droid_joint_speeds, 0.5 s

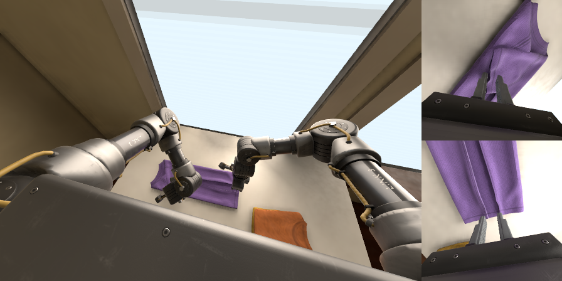R joints 73 4 -115 99 -66 -21 -85, 378 -45 82, 0 0 -100, 100 1 0, 24. L joints 66 4 -145 116 -79 -58 163, 314 238 32, 36 21 -91, 78 47 42, 20. Torso joints 880. Base. Head 14 54. Camera 121 18 785, 56 14 -81, 25 -97 0

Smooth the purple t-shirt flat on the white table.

[0.00, 0.00, 0.00, 0.01, 0.00, 0.00, 0.00, 0.78, 0.04, 0.44, 0.38, 0.12, 0.33, 0.15, -0.79, 0.82, -0.002, 0.000, 0.000, 0.000, 0.00, 0.00]
